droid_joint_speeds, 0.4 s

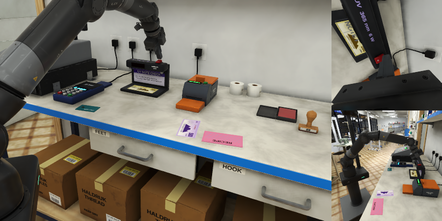R joints -31 44 23 61 -20 47 -82, 657 560 171, 36 36 -86, 61 60 51, 0. Camera 268 -600 423, 32 86 -39, 94 -33 3

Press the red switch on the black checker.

[0.00, 0.03, -0.01, 0.01, -0.01, -0.02, 0.00, 1.00]
